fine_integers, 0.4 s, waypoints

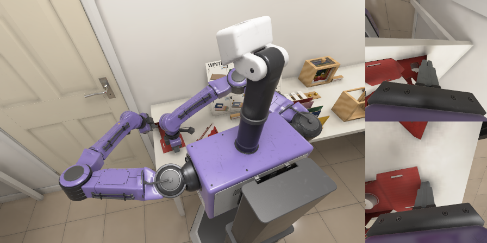R 342 164 12, -2 0 -100, -100 6 2, 0. L 514 230 52, 36 -46 -81, 90 -7 43, 1. Base. Camera -210 245 829, 65 -16 -74, -35 -93 -11
34154,16410,1214,21442,-22784,-182,0,51422,22978,5195,19351,16183,-222,77,0,0,0

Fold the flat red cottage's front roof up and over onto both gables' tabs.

34947,16432,1309,21441,-22783,-181,0,51508,22982,4969,19369,16183,-229,0,6,0,-3
